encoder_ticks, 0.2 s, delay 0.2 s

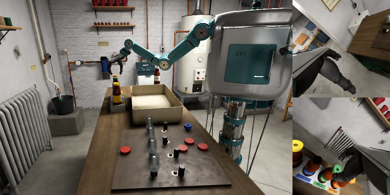R joints -17 42 91 80 31 -83 -12, 58 -807 223, 2 -1 -100, 41 -91 2, 50, tips 14 15 124, 24 79 125, 7 80 125. L joints 64 38 -68 125 38 -97 73, 436 129 260, 0 0 -100, -100 0 0, 96, tips 15 12 123, 21 -106 124, 4 -106 125. Torso joints 473. Base. Camera 1066 -166 453, -87 -35 -34, -37 93 -1
1853,2525,3087,2953,2395,1102,1915,50,14,15,124,24,79,125,7,80,125,2781,2483,1280,3475,2482,942,2882,96,15,12,123,21,-106,124,4,-106,125,473,0,0,2048

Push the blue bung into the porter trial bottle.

1859,2428,3039,3153,2496,1009,1854,49,15,15,124,24,79,125,7,78,125,2781,2483,1280,3475,2482,942,2882,96,15,12,123,21,-106,124,4,-106,125,473,0,0,2048
